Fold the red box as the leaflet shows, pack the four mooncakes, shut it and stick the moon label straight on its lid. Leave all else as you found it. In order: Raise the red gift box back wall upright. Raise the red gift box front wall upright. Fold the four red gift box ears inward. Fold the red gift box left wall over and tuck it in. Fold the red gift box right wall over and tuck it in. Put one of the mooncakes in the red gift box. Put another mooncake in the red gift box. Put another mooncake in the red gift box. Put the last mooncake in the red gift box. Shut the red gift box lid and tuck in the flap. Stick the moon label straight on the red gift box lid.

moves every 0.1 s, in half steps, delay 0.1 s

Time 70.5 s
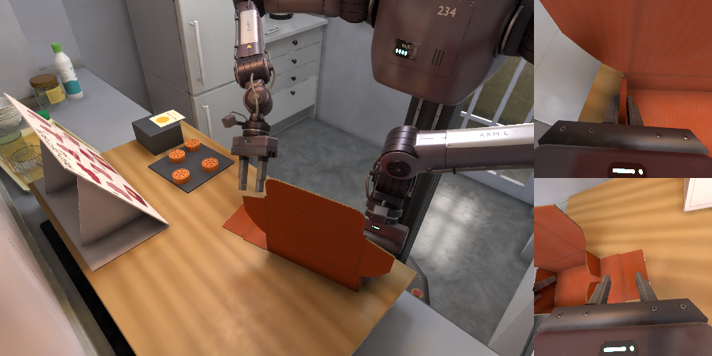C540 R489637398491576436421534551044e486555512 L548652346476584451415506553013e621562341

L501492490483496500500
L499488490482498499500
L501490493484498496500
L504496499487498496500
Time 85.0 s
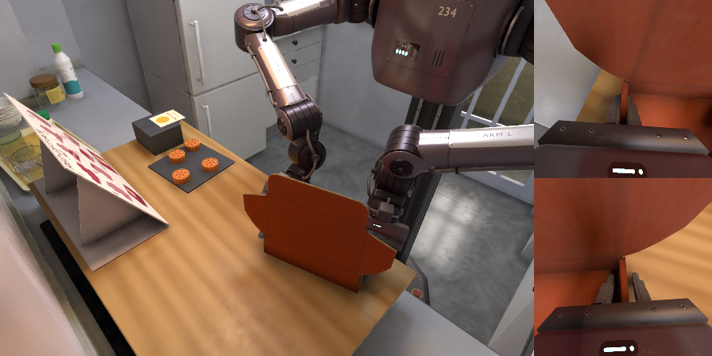C540 R500651371461580454413485547032e491560461 L547650345472581448412500548009e622563341

R504538501487500513500
R504540501
hold
hold
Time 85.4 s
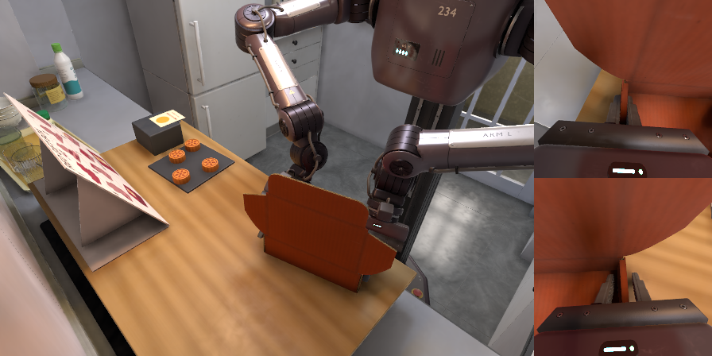C540 R500651371460579454413483547032e491561461 L547650345472581448412500548009e622563341

R504526501
R504512501
R504500501
R507488501
R510476501487500507500
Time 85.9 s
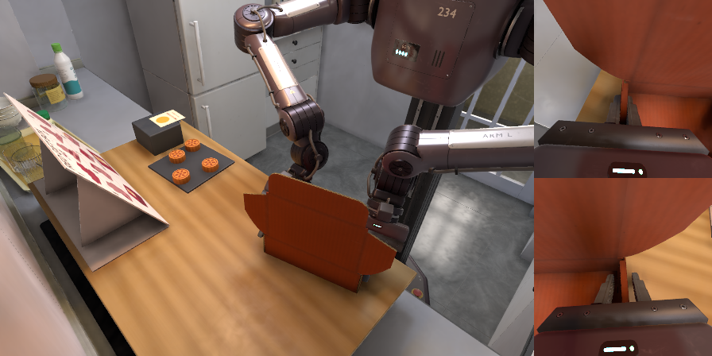C540 R500650371459578453414483547032e491560461 L547650345472581448412500548009e622563341

R510470501
R507478501
hold
hold
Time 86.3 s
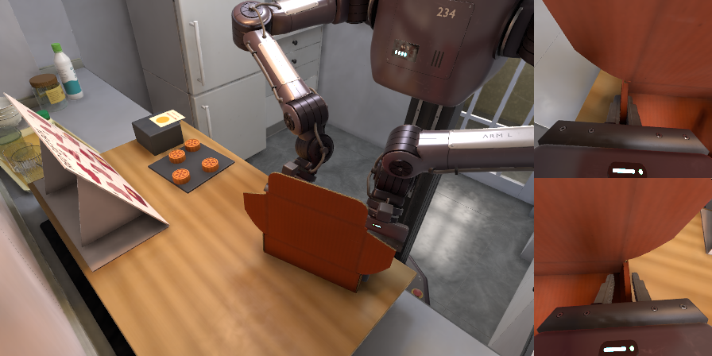C540 R501645371457575450414483548032e490559463 L547650345472581448412500548009e623563341

hold
hold
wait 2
R500502503
hold
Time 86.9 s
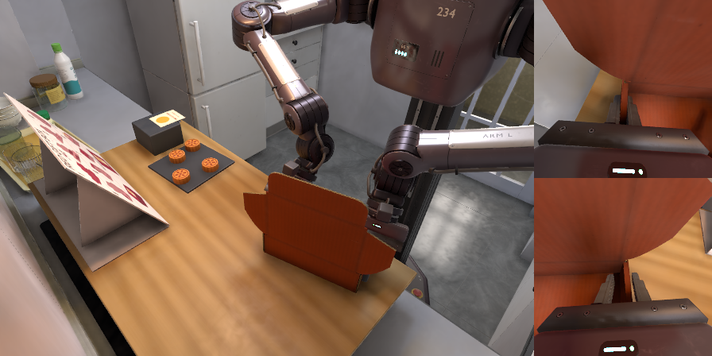C540 R501645371456574449414483548032e490559463 L547650345472581448412500548009e623563341

hold
hold
R504474507500500486534e490480516
R500450514499500473500
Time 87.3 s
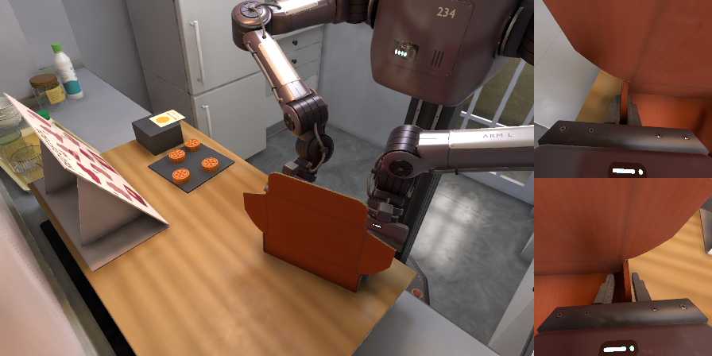C540 R501644371460576449413486548032e489557464 L547650345472581448412500548009e623563341

R480444531499500473500
R456456549500500480500 L499500504
R432472565500502489500 L487502507500502500500
R419490575501504496500 L475502508500506500500
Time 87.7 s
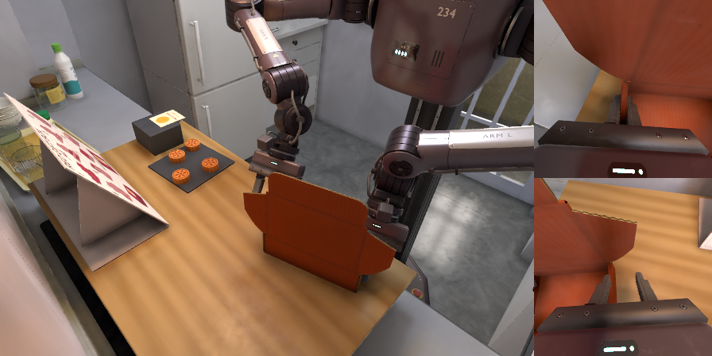C540 R492634381471581449413500549059e484552482 L545650345471581448413500549009e622563341

R414502581501508499500 L463502511500510500500
R412506582500510500500 L455502514500512500500
R414508583500510500500e504496583 L452502514500512500500
R417508583501510499500 L452502514500512500500
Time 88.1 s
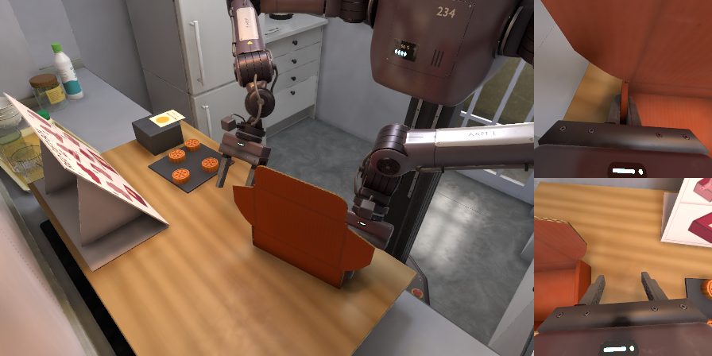C540 R473635399469582451416500555066e484551503 L536650348468581451417500555009e616563342

R415504582503510500500 L453502513500512500500e466496511
R415506582503510500500 L453502513501512501500e469494511
R415506579501510499500 L453502513501512501500
R417506578501510499500 L455502514501512499500
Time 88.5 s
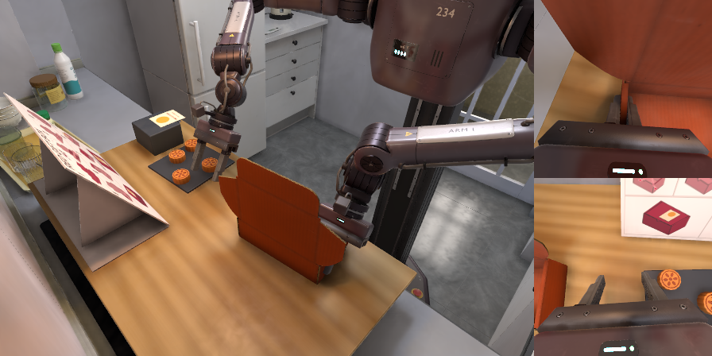C540 R456637415466582454420500560066e487551515 L527650350464581453421500561009e611562344

R425506572503510500500 L459502513500512500500
R438504562501508501500 L466502511500510500500
R466502534 L482502507
hold
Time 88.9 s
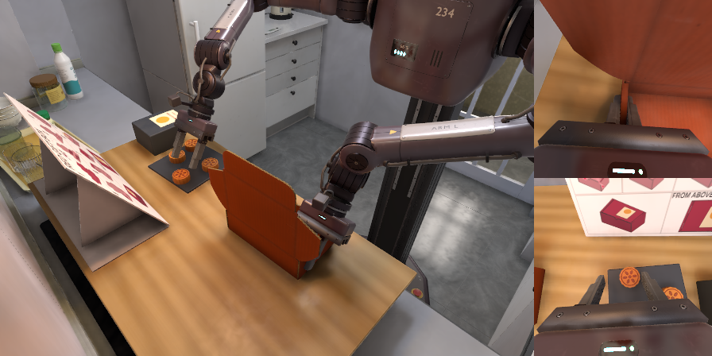C540 R440638430464583457424500565066e491552525 L517650353461581456426501567009e605562347

R504498499
hold
hold
hold
